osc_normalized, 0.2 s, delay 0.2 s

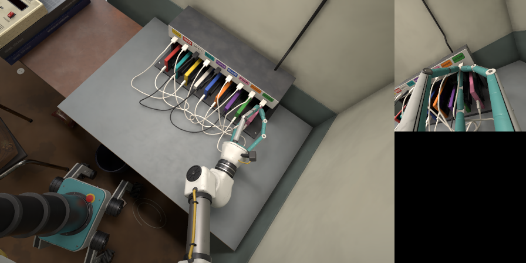R 549 -598 144, 98 -18 -2, -11 -48 -87, 6, tips 0 -9 199, 8 5 200, -8 5 199. Base. Camera 180 -464 841, 32 3 -95, 33 -94 8

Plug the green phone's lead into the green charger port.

[0.010, -0.006, 0.005, 0.000, 0.000, 0.000, 0.95, 0.000, 0.000, 0.000, 0.000, 0.000, 0.000, -0.001, -0.006, 0.000, 0.000, 0.000, 0.000]
